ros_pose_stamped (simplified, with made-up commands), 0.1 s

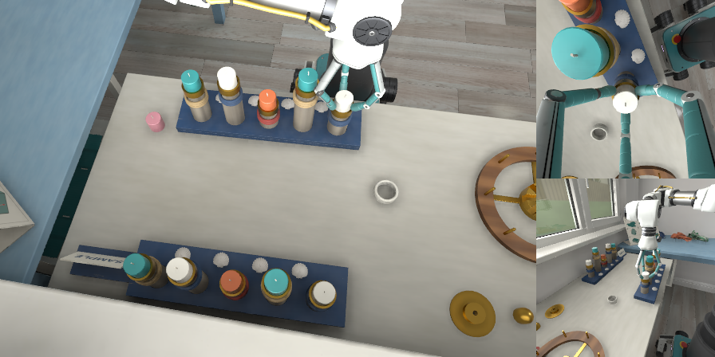R 356 -57 125, 0 1 -100, -58 82 0, 33, tips 0 -23 199, 19 11 198, -20 12 199. Base. Camera 812 -128 779, -38 -8 -92, -14 99 -3
pose: {position: {x: 0.3560, y: -0.0569, z: 0.1254}, orientation: {x: -0.302, y: 0.953, z: 0.003, w: 0.003}}
gripper: {position: 0.0329}
thumb: {thumb_x: 0.0000, thumb_y: -0.0228, thumb_z: 0.1986}
index: {index_x: 0.0194, index_y: 0.0114, index_z: 0.1983}
middle: {middle_x: -0.0202, middle_y: 0.0116, middle_z: 0.1987}
base: {forward: 0.0000, left: 0.0000, turn_left: 0.000}

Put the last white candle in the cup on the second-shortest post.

pose: {position: {x: 0.3563, y: -0.0570, z: 0.1264}, orientation: {x: -0.298, y: 0.955, z: 0.003, w: 0.002}}
gripper: {position: 0.0349}
thumb: {thumb_x: 0.0000, thumb_y: -0.0241, thumb_z: 0.1986}
index: {index_x: 0.0209, index_y: 0.0123, index_z: 0.1983}
middle: {middle_x: -0.0211, middle_y: 0.0126, middle_z: 0.1987}
base: {forward: 0.0000, left: -0.0001, turn_left: 0.000}
